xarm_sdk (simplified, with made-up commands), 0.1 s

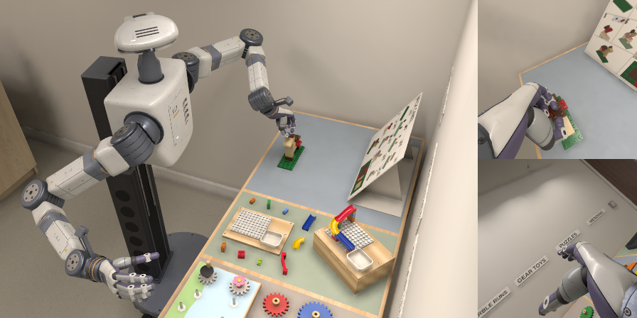R 253 -555 328, 93 35 9, 30 -87 39, 96, tips 15 -12 123, 21 106 124, 4 106 125, -13 107 122, -28 104 102. L 453 279 131, 32 -22 -92, -29 -95 13, 8, tips 19 -30 106, 18 -61 107, 6 -45 63, -10 -43 57, -22 -42 52. Base. Camera 649 -1125 1206, -21 73 -64, 97 25 -4
right.set_servo_cartesian([253.3, -555.3, 327.8, 77.5, -66.5, 122.3])
right.set_gripper_position(850)
right.move_thumb(14.9, -12.0, 123.1)
right.move_index(21.1, 105.6, 124.2)
right.move_middle(3.9, 106.3, 125.3)
right.move_ring(-12.5, 106.7, 121.6)
right.move_little(-28.1, 104.4, 102.2)
left.set_servo_cartesian([452.9, 279.1, 130.8, 172.1, -21.6, -14.0])
left.set_gripper_position(69)
left.move_thumb(18.6, -30.3, 106.1)
left.move_index(18.4, -61.4, 106.6)
left.move_middle(6.5, -44.7, 63.5)
left.move_ring(-9.7, -42.5, 56.6)
left.move_little(-22.1, -41.7, 51.7)
base.move(0.0, 0.0, 0.0)

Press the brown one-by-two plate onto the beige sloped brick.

right.set_servo_cartesian([253.4, -555.2, 327.7, 77.5, -66.5, 122.3])
left.set_servo_cartesian([453.0, 279.2, 135.7, 172.1, -21.6, -14.0])
left.set_gripper_position(9)
left.move_thumb(17.7, -34.8, 106.4)
left.move_index(18.4, -58.0, 107.5)
left.move_middle(6.5, -43.9, 74.5)
left.move_ring(-9.7, -40.2, 65.8)
left.move_little(-21.0, -39.0, 59.9)
